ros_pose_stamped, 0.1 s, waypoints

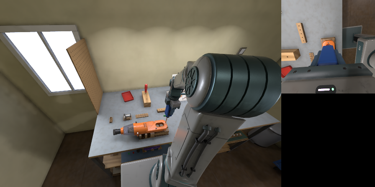R 386 -135 1021, -1 -1 -100, -100 1 1, 42. Base. Head -10 40. Camera 6 136 1528, 75 -13 -64, -17 -99 0
pose: {position: {x: 0.3863, y: -0.1353, z: 1.0206}, orientation: {x: 0.702, y: -0.712, z: 0.002, w: 0.009}}
gripper: {position: 0.0419}
base: {forward: 0.0000, left: 0.0000, turn_left: 0.000}
head: {pan: -0.171, tilt: 0.701}

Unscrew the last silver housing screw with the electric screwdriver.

pose: {position: {x: 0.3862, y: -0.1352, z: 1.0128}, orientation: {x: 0.702, y: -0.712, z: 0.003, w: 0.009}}
gripper: {position: 0.0307}
base: {forward: 0.0001, left: 0.0000, turn_left: 0.001}
head: {pan: -0.172, tilt: 0.701}
